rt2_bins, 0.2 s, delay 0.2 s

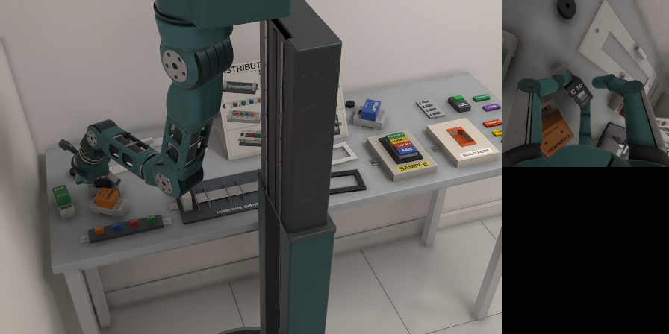R 294 -411 60, -19 -51 -84, -96 -8 27, 42, tips 0 -34 152, 19 11 149, -29 17 152. Base. Camera 269 960 1159, -22 -74 -64, -95 30 -2

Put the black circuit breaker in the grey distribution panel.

0 128 129 155 128 128 128 208 128 128 128 128 128 128 128 128 128 128 128 128
